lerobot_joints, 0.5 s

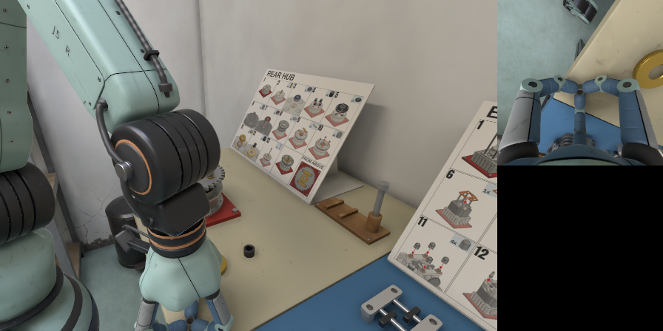R joints 56 -2 135 15 42 -69, 168 -250 -1, 0 1 -100, 100 4 0, 9, tips 0 -12 132, 11 6 132, -11 6 132. Torso joints 126. Base. Camera 108 -483 345, 49 76 -42, 84 -54 1
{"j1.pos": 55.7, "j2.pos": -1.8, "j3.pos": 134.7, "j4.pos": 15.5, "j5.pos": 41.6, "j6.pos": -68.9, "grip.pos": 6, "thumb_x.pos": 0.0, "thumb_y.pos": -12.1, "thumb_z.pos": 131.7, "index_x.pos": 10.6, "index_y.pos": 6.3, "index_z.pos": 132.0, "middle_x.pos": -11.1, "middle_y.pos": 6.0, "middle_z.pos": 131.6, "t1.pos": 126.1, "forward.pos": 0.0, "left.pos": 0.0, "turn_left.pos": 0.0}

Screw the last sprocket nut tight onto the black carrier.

{"j1.pos": 55.7, "j2.pos": -1.6, "j3.pos": 134.8, "j4.pos": 15.6, "j5.pos": 41.4, "j6.pos": -69.0, "grip.pos": 0, "thumb_x.pos": 0.0, "thumb_y.pos": -9.4, "thumb_z.pos": 129.4, "index_x.pos": 5.4, "index_y.pos": 3.6, "index_z.pos": 128.5, "middle_x.pos": -6.6, "middle_y.pos": 3.7, "middle_z.pos": 128.3, "t1.pos": 126.1, "forward.pos": 0.2, "left.pos": -0.1, "turn_left.pos": 0.0}
